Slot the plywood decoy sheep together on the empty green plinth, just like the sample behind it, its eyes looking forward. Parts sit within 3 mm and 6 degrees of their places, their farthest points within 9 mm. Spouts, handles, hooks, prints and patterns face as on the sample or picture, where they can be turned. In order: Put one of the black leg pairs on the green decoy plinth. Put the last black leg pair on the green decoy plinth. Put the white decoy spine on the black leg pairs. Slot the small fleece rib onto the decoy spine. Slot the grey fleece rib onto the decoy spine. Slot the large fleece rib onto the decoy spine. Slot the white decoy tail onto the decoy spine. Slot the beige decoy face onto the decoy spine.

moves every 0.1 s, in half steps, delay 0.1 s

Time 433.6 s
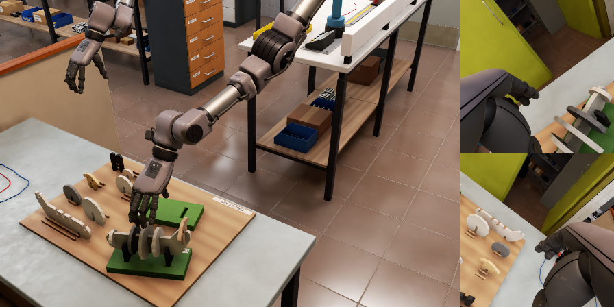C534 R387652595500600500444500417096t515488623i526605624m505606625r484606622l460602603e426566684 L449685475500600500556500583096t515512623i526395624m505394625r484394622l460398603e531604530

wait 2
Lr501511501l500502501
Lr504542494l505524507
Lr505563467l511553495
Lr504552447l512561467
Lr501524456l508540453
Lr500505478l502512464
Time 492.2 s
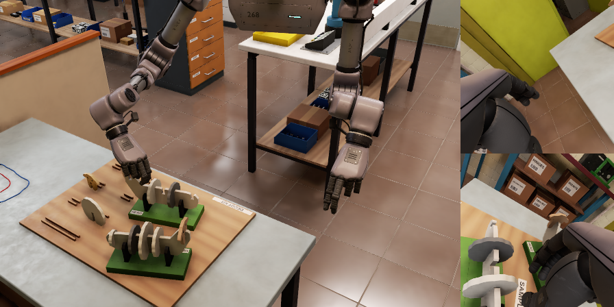C534 R432696521506600493561491422024t515527625i522567625m505566625r489540566l473538559e437645619 L570682478497600496550505586096t515512623i526395624m505394625r489460566l473462560e592661576

R455504499501538502500
R459506498501536502500
R456506497501538502500
R454506498501538502500
R457506499501536502500
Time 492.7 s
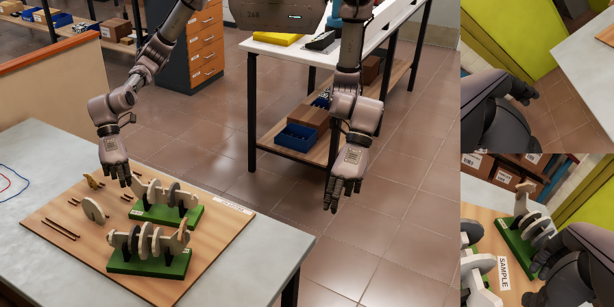C534 R420697520503600492530492405024t515527625i522567625m505566625r489540566l473538559e435643623 L570682478497600496550505586096t515512623i526395624m505394625r489460566l473462560e592661576

R456506497501538502500
R456506497502538499500
R456508497502536499500
R457508499501536502500
R459510498501538502500
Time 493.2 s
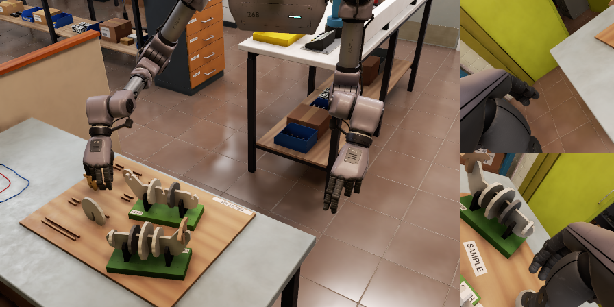C534 R408699520501600493496493400024t515527625i522567625m505566625r489540566l473538559e437644623 L570682478497600496550505586096t515512623i526395624m505394625r489460566l473462560e592661576

R457512499501538502500
R456512497503538501500
R458516496503536501500
R461522497501536502500
R470524498500530500500
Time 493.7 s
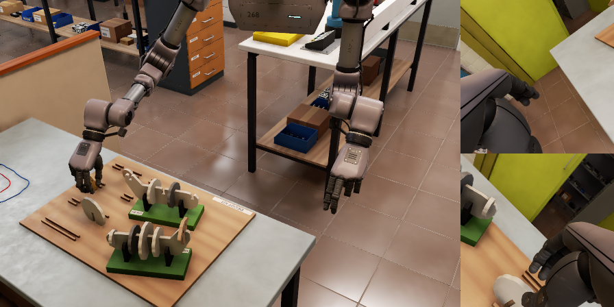C534 R396702519498600495462494408024t515527625i522567625m505566625r489540566l473538559e440647618 L570682478497600496550505586096t515512623i526395624m505394625r489460566l473462560e592661576

R480524499500522500500
R491516499501512502500
hold
R500500500
hold
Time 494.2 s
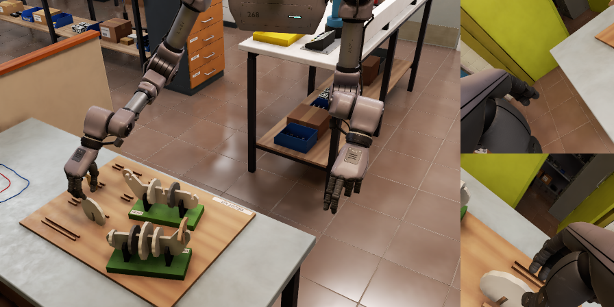C534 R392707519497600495447494416024t515527625i522567625m505566625r489540566l473538559e444650614 L570682478497600496550505586096t515512623i526395624m505394625r489460566l473462560e592661576

hold
hold
R504514494t500505500i500497500m500498501
R509526488t500506500i500496500m500496501
R507534489t500506500i500496500m500496500
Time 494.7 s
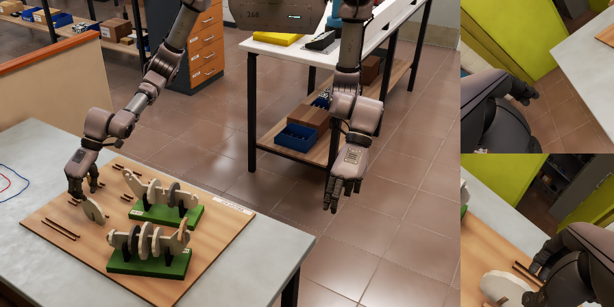C534 R392709518497600495447494415021t515529625i522565625m505565625r489540566l473538559e444650613 L570682478497600496550505586096t515512623i526395624m505394625r489460566l473462560e592661576

R501534497t500505500i500496500m500494500
R501524502t500505500i500496500m500494500
R500508500t500505500i500496500
Rt500505500i500495500m500494500
Rt500501499i500495500m500499499
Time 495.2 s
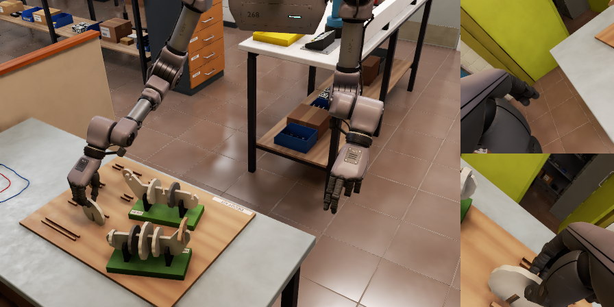C534 R393714517497600495447494415007t515536625i522559625m505558626r489540566l473538559e447652609 L570682478497600496550505586096t515512623i526395624m505394625r489460566l473462560e592661576

Rt500503499i500499500m500498499
Rt502518493i500494497m500493496r500500498l500500499
Rt504532486i499488494m500486493r500500497l500500497
Rt506539479i499482491m500482489
R500496500t506536480m500481489r500500497
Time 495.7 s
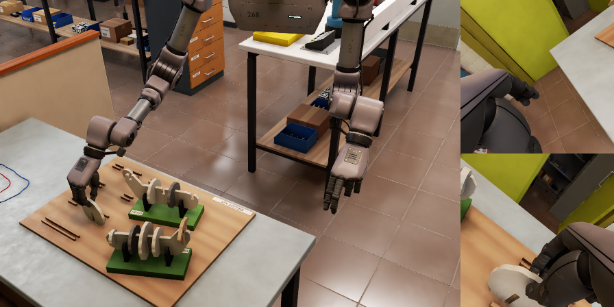C534 R392714517497600495447494415003t515539624i521558625m505557625r489540564l473538557e447652609 L570682478497600496550505586096t515512623i526395624m505394625r489460566l473462560e592661576

R502478499500496500500r500500497l500500498
R502458499500490500500i498481492l500500498
R509446501500480500500r500500497l500500498
R522448502500470500500l500501498
R532452505499462498500r500501497l500501498
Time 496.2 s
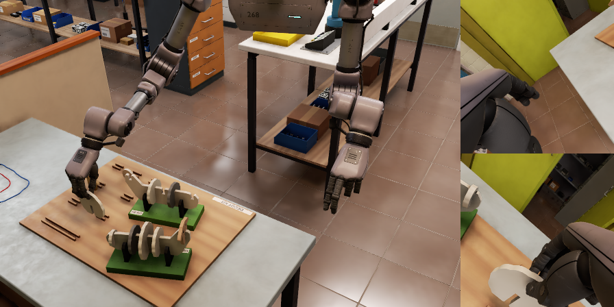C534 R394705518497600495456494410002t515540624i521558625m505556625r489540560l473538554e444650613 L570682478497600496550505586096t515512623i526395624m505394625r489460566l473462560e592661576

R536458506499460498500
R536462506500462500500t505535481r500501498l500501498
R537468503499464498500
R538468505499462498500
R538470505499460498500r500501499l500501499
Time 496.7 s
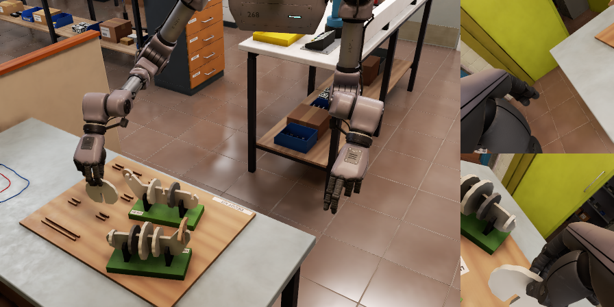C534 R404695519499600494490494401003t514540624i521558625m505557625r488541557l472539552e435644621 L570682478497600496550505586096t515512623i526395624m505394625r489460566l473462560e592661576

R538472505501462497500
R540474504501462497500
R540474504500462500500
R541476506500462500500
R541476506499462498500
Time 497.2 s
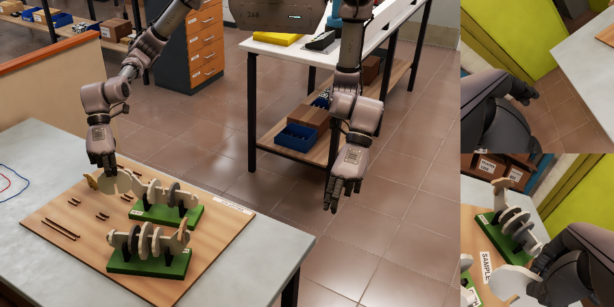C534 R415687520501600494526494404003t514540624i521558625m505557625r488542556l472540551e429638624 L570682478497600496550505586096t515512623i526395624m505394625r489460566l473462560e592661576

R540476504499462498500
R538476505499462498500
R540476504499462498500
R540476504501464497500
R540478504502464499500
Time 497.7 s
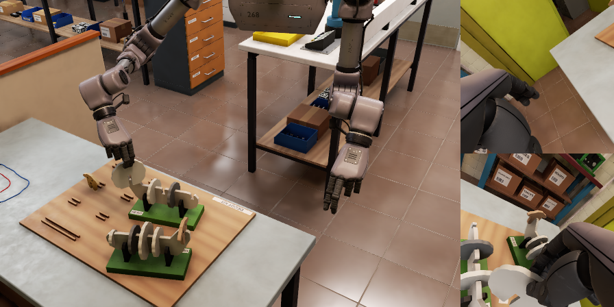C534 R426681522504600494558493419003t514540624i521558625m505557625r488542556l472540551e425635623 L570682478497600496550505586096t515512623i526395624m505394625r489460566l473462560e592661576

R540480504500462500500
R540482504499462498500
R542484504499462498500
R543488506502464499500
R543492506502462499500
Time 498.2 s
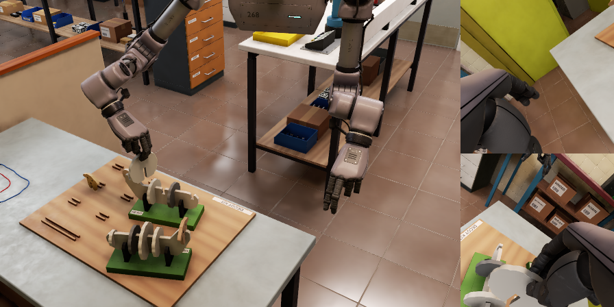C534 R437676523505600496582493443003t514540624i521558625m505557625r488542556l472540551e427638616 L570682478497600496550505586096t515512623i526395624m505394625r489460566l473462560e592661576

R542500504500462500500
R537516503500464500500
R534532505502466499500
R522538502501472497500
R509536501502480499500
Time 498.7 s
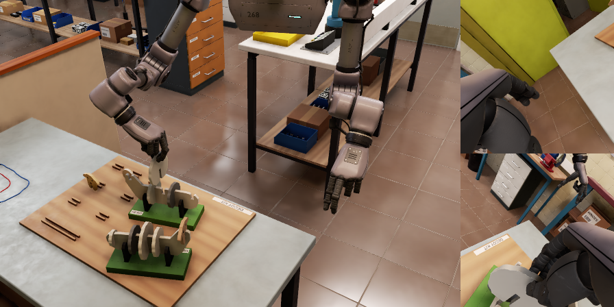C534 R448680525507600498596493474003t514540624i521558625m505557625r488542556l472540551e438647606 L570682478498600496550505586096t515512623i526395624m505394625r489460566l473462560e592661576

R503522501500490500500t506534481i498480490r500501500
R500508500
hold
hold
hold
hold
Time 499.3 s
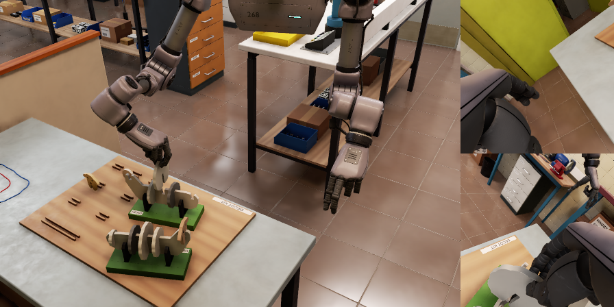C534 R448684525507600499598493480003t514539624i521558625m505556625r488543556l472540551e442649603 L570682478497600496550505586096t515512623i526395624m505394625r489460566l473462560e592661576

R502508499498502501500
R501516497496502500500
R502524499
R500528500
R501530502
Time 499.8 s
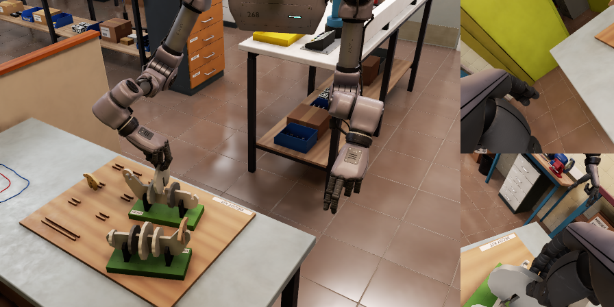C534 R448688525508600497598492479003t514539624i521558625m505556625r488543556l472540551e443650604 L570682478497600496550505586096t515512623i526395624m505394625r489460566l473462560e592661576

R501530502
R501534502
R501534502
R501534502
R501532502
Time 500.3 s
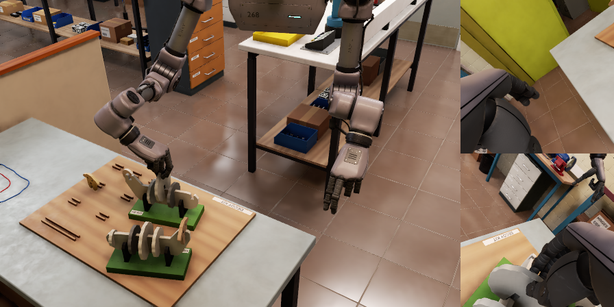C534 R448696525508600497598492480002t514539624i521557624m505556625r488543556l472540551e447652603 L570682478497600496550505586096t515512623i526395624m505394625r489460566l473462560e592661576

R495524504
R489514506
hold
R497508503
R503516501
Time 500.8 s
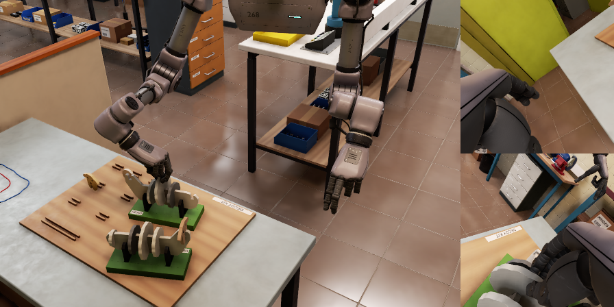C534 R447699525508600496598492480002t514539624i521557624m505556625r488543556l472540551e447652603 L570682478497600496550505586096t515512623i526395624m505394625r489460566l473462560e592661576

R509524501
R507528502
R505526502
R503518503
hold
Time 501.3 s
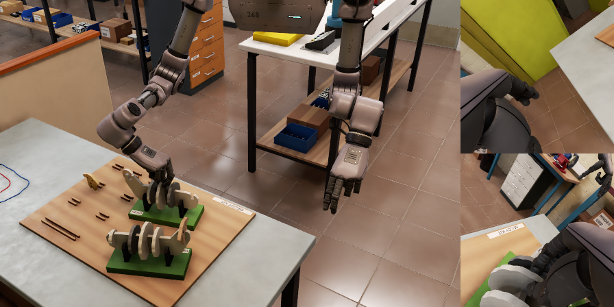C534 R448703525507600496598492480002t514539624i521557624m505556625r488543556l472540551e450653602 L570682478497600496550505586096t515512623i526395624m505394625r489460566l473462560e592661576

hold
R501504502t505527487i499486494m500486493 L512490487500490500500t500498501i500501501m500502500
R500498500t502510497i500495498m500495498 L523478470500480500500t500495501i500505501m500505500
Rt500499500i500501500m500500499 L530468455500472500500t500492501i499508501m500508500
Rm500501500 L533462445500466500500t500490501i499509500m500510500
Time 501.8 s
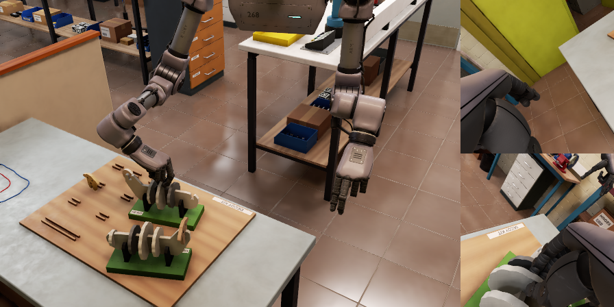C534 R448703525507600497598492479004t515538624i521558624m505557625r488543556l472540551e450653602 L573679474498600496542505591095t515509624i525400626m505397625r489460566l473462560e593661573

L530458442500462500500t500490500i499506499m500511500
R499498498t500500499i500501500m500501500 L522458445499462498500t500489500m500511500
R498494501t500498500i500503500m500503500 L514458446499460498500t500489500i500504499m500511500
R500486500t500492500i501508500m500507500r500499503l500499502 L510458445499460498500t500489500i499507499m500511500
R499468498500502500500t500490500i501509500m500508500r500499505l500499504 L502458448499462498500t500489500i499509500m500511500
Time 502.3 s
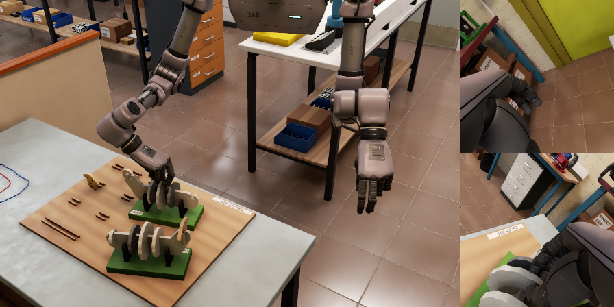C534 R448702525507600497598492479010t514536624i522561625m505560625r488543556l472540551e450653602 L580667459499600495507505600066t515493624i524410626m505414625r489460566l473462560e590659558

R499452496500506500500t501493500i501506500m500505500r500499505l500499505 L497458450499462498500t500489500i499510500m500512500
R490442484500518500500i500502501r500499505l500499505 L487458452500462500500t500490500i499511500m500512500
R485438471500530500500i500499500r500499505l500499504 L483458453500462500500t500491500i499511500m500511500
R482436462500536500500i500498500r500498504l500499503 L476458451499460498500t500491500i499511500m500505500
R479444459502536499500l500499502 L471460455499462498500t500497500i500505500m500504500
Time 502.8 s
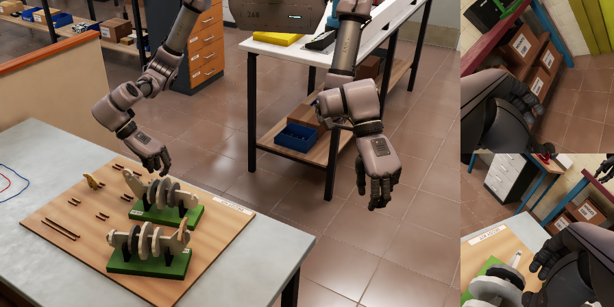C534 R445686519506600495592493461024t515527624i522567625m505566625r489541565l473538558e442650604 L577655444502600495468505595031t515476625i523428626m505432625r489460566l473462560e573649539

R478448457502536499500 L463460458499462498500t500497500i499505500
R478450457500536500500r500500501 L457458458500462500500t500497499m500503499r500500499
R478452457501536502500 L449458459500462500500t501489497i499506498m500506498r500500497l500500498
R477452455501538502500 L445460461499464498500t499500500i500501500m500501500r500500499l500501500
R477454455500536500500 L453468470499470498500t500496499i500503499m500502499l500500499
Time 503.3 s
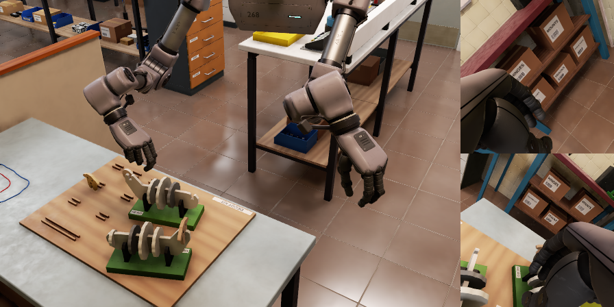C534 R440674509504600495575494435024t515527624i522566625m505566625r489540566l473537559e439647600 L566645434503600496439505579018t516469623i522435625m505437624r489460565l473462559e561638527

R478454457500536500500 L465476479498478501500t499505501i500499501m500497501r500500502l500500501
R478452457500536500500 L481486490498488501500r500500501
R479452454500536500500 L492496496t500503501m500497501
R480454456500536500500
R478454457501536502500
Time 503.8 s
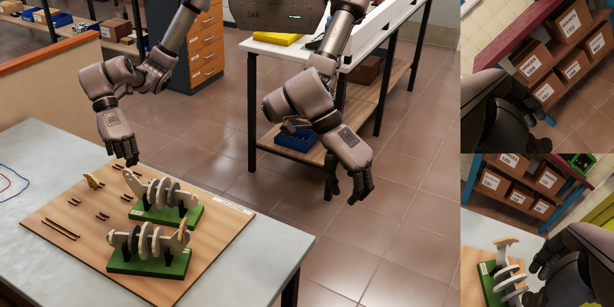C534 R433661496503600494549494413024t515527624i522566625m505566625r489540566l473537559e440646591 L559641430504600496429506570024t515473624i522434625m505434625r489460566l473462559e555629521

R477454455501536502500
R477454455500536500500
R477454455500536500500
R478454457501536502500
R480454456503536501500
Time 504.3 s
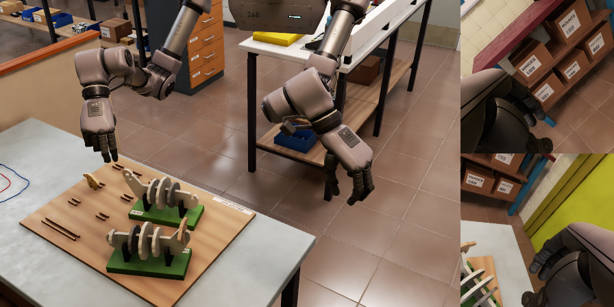C534 R427648484501600494517494402024t515527624i522566625m505566625r489540566l473537559e445645576 L559641430504600496429506570024t515472624i522434625m505434625r489460566l473462559e555629522

R480456458500534500500
R482464464500528500500
R487474475501520502500
R493486488501512502500
R499496496
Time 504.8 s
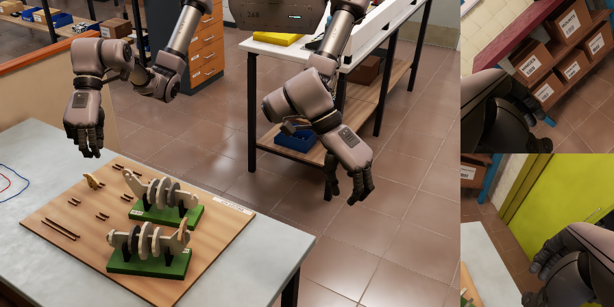C534 R422639475500600495491495401024t515527624i522566625m505566625r489540566l473537559e451640561 L559641430504600496429506570024t515472624i522434625m505434625r489460566l473462559e555629522

hold
hold
hold
B499500496
B497500489
B495500481
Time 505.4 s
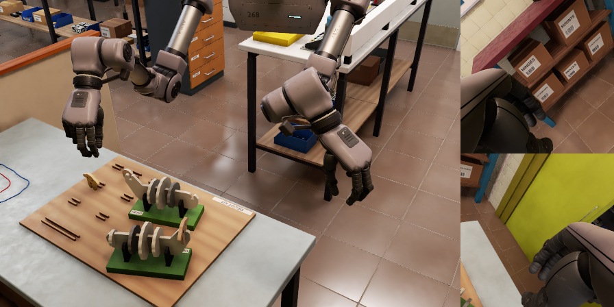C534 R421639477500600495489495401024t515527624i522566625m505566625r489540566l473537559e451639562 L557641430504600496430506571024t515472624i522434625m505434625r489460566l473462559e554629522

B494500474
L500500500 B492501466
B490501459
B488501452
B487501447
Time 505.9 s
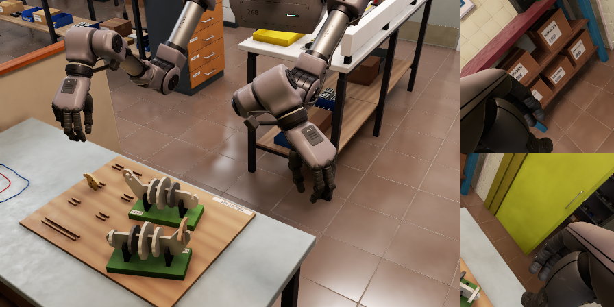C534 R409639496499600495478495403024t515527624i522566625m505566625r489540566l473537559e449639574 L539641434504600496439506579024t515472624i522434625m505434625r489460566l473462559e547629524

B485501440
B484501435
B483501429
B482502425
B481502422
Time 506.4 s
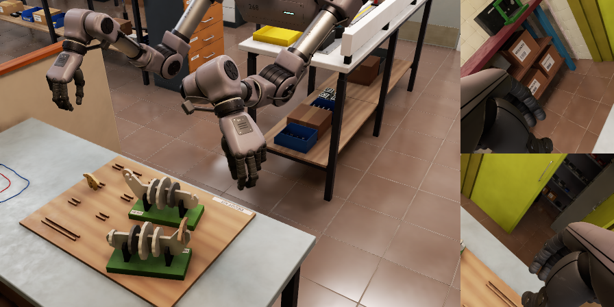C534 R391639538498600495455495411024t515527624i522566625m505566625r489540566l473537559e448639604 L502641447503600495459506591024t515472624i522434625m505434625r489460566l473462559e533629532

B480502420
B480502417
B480502416
B480502417
B479502418
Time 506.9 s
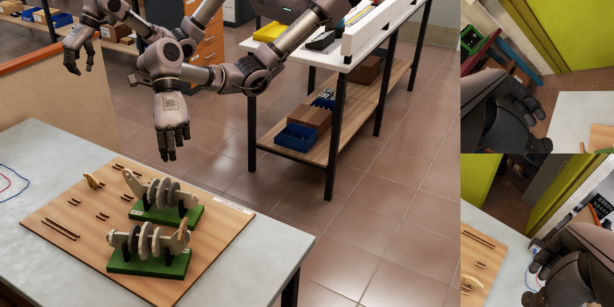C534 R383639597497600496430495429024t515527624i522566625m505566625r489540566l473537559e457639642 L461641476501600494489506599024t515472624i522434625m505434625r489460566l473462559e517629548

B480502418
B480502417
B481502421
B481502423
B482502427
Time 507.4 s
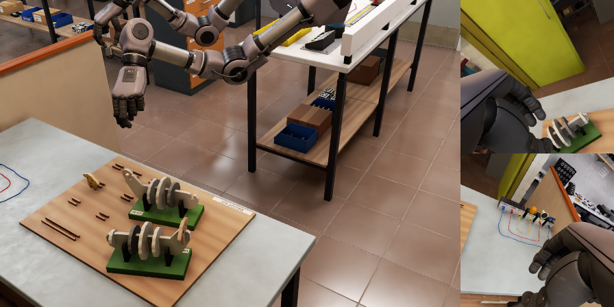C534 R394639654496600497412495453024t515527624i522566625m505566625r489540566l473537559e478639675 L432641515499600494519506598024t515472624i522434625m505434625r489460566l473462559e506629567

B483502431
B485501437
B486501441
B487501447
B488501454
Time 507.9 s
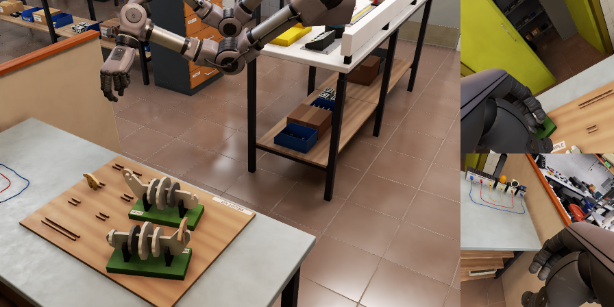C534 R414639696495600498403495476024t515527624i522566625m505566625r489540566l473537559e502639696 L418641552498600495542506590024t515472624i522434625m505434625r489460566l473462559e503629585

B490501462
B492500468
B494500476
B496500483
B498500491
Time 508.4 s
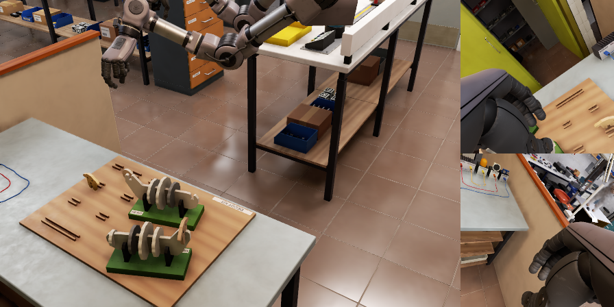C534 R429639715495600499401495488024t515527624i522566625m505566625r489540566l473537559e518639705 L415641572497600495553506585024t515472624i522434625m505434625r489460566l473462559e503629595

hold
hold
hold
hold
hold
R500502500 L500502500
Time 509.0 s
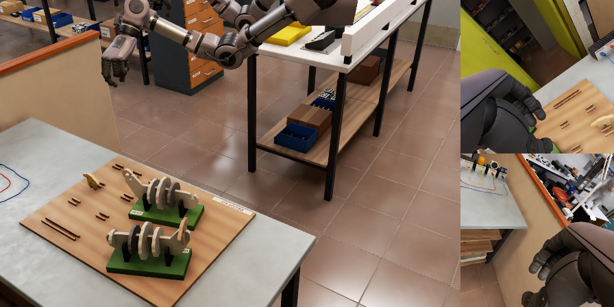C534 R430639717495600499401495489024t515527624i522566625m505566625r489540566l473537559e519639706 L414641573497600495554506584024t515472624i522434625m505434625r489460566l473462559e503629596

R500510500e500510500 L500508500e500510500
R500520500e500520500 L500520500e500520500
R500530500e500530500 L500530500e500530500
R500536500e500536500 L500536500e500536500
R500546500e502544499 L500546500e502544499
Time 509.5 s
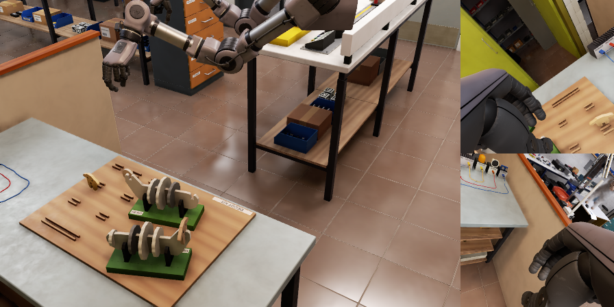C534 R430644717495600499401495489024t515527624i522566625m505566625r489540566l473537559e519643706 L414646573497600495554506584024t515472624i522434625m505434625r489460566l473462559e503633596

R500554500e504548499 L500554500e504548499
R500550500e504546499 L500552500e502546499
R500542500e502542499 L502544499e502544499
R500540500e500542500 L500540500e500542500
R500542500e500542500 L500542500e500542500
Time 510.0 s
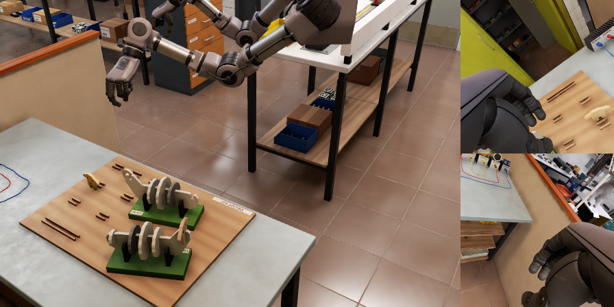C534 R430657717495600499401495489024t515527624i522566625m505566625r489540566l473537559e520655706 L414659573497600495554506584024t515472624i522434625m505434625r489460566l473462559e503645596

R500540500e500542500 L500540500e500542500
R500540500e500542500 L500540500e500542500
R500542500e500544500 L500542500e500542500
R500540500e500540500 L500540500e500540500
R500538500e500538500 L500538500e500540500
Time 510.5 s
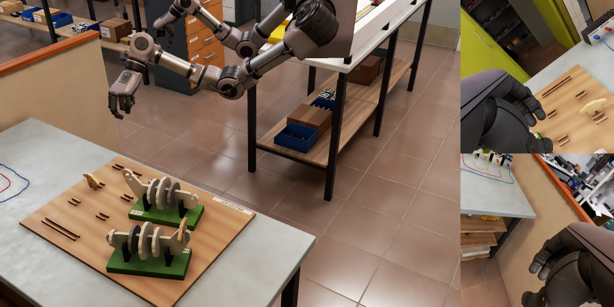C534 R430668717495600499401495489024t515527624i522566625m505566625r489540566l473537559e520667706 L414670573497600495554506584024t515472624i522434625m505434625r489460566l473462559e503656596

R500540500e500540500 L500540500e500540500
R500538500e500540500 L500540500e500540500
R500540500e500540500 L500542500e500542500
R500540500e500542500 L500540500e500542500
R500544500e500542500 L500542500e500542500
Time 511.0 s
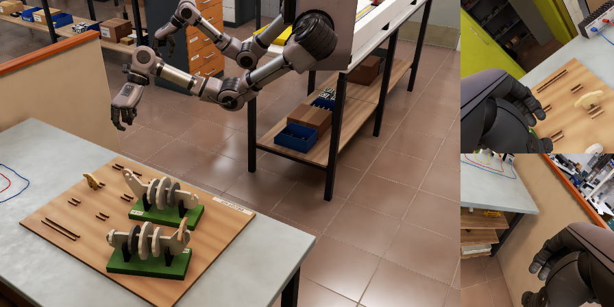C534 R430679717495600499401495489024t515527624i522566625m505566625r489540566l473537559e520677706 L414681573497600495554506584024t515472624i522434625m505434625r489460566l473462559e503667596

R500540500e500540500 L500540500e500540500
R500540500e500540500 L500540500e500540500
R500540500e500540500 L500540500e500542500
R500542500e500542500 L500540500e500542500
R500540500e498540501 L500540500e500540500
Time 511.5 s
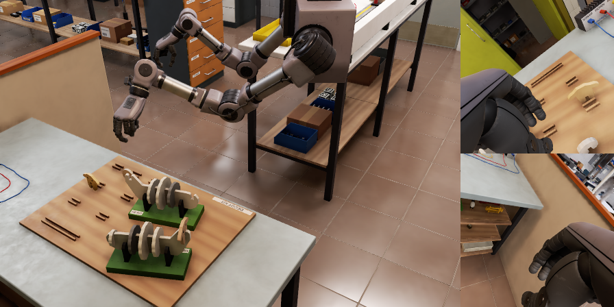C534 R430690717495600499401495489024t515527624i522566625m505566625r489540566l473537559e520689706 L414692573497600495554506584024t515472624i522434625m505434625r489460566l473462559e503678596

R500534500e496538501 L500534500e498538501
R500524500e494532502 L500524500e496532501
R500512500e496520501 L500514500e496520501
hold
hold
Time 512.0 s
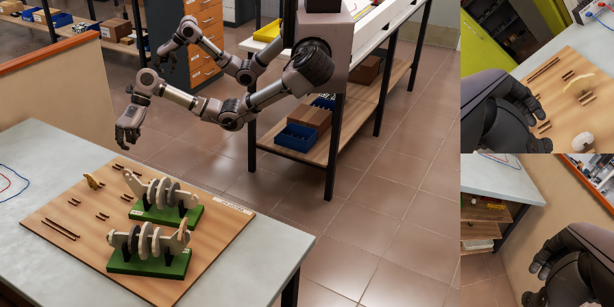C534 R430697717495600499401495489024t515527624i522566625m505566625r489540566l473537559e519698706 L415699573497600495554506584024t515472624i522434625m505434625r489460566l473462559e503687596

hold
R500504500 L500502500
hold
L498508501
L496528500
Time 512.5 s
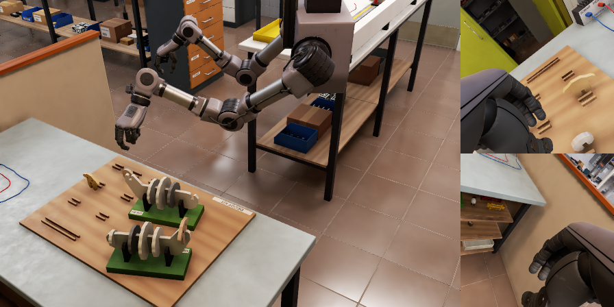C534 R430697717495600499401495489024t515527624i522566625m505566625r489540566l473537559e519697706 L414699573497600495554506584024t515472624i522434625m505434625r489460566l473462559e503687596

L491554499
L487576500
L487582499
L489570498
L493548498
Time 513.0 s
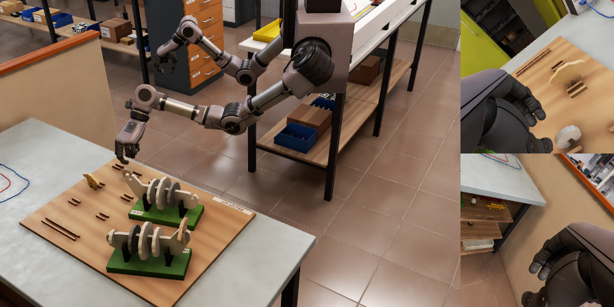C534 R430697717495600499401495489024t515527624i522566625m505566625r489540566l473537559e519698706 L412716573497600495554506584024t515472624i522434625m505434625r489460566l473462559e505690595

L496522501
hold
hold
hold
L491510499502498499500t500497500i500503500m500502500
L483520500t500495500i499505500m500505500
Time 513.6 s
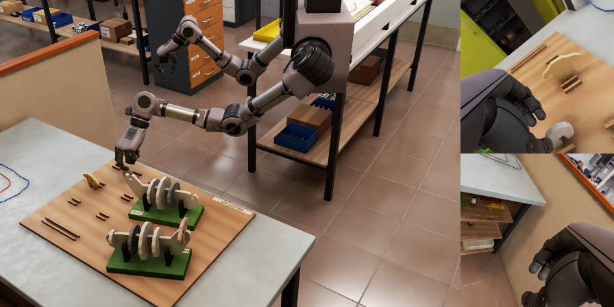C534 R430697717495600499401495489024t515527624i522566625m505566625r489540566l473537559e519698706 L411720573497600495554506584024t515472624i522434625m505434625r489460566l473462559e505691594

L487526499t500495500i499506500
L496530500t500496500i499506500m500505500
L500522500t500496500i499506500m500505500
Lt500496500i499506500m500505500
Lt500496500i499506500m500505500
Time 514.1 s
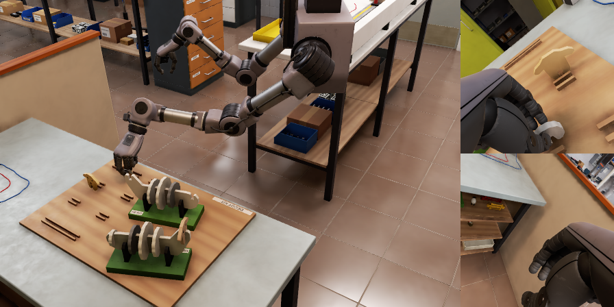C534 R430697717495600499401495489024t515527624i522566625m505566625r489540566l473537559e519698706 L408726573497600496553505585011t515466624i521441626m505440625r489460566l473462559e504690593

Lt499500500i500504500m500505500
Lt500501500i500501499m500505500
Lt502485495i499509496m500506497r500500499l500500499
Lt504469487i499515493m500510493r500500497l500500497
Lt506459479i498520491m500515490
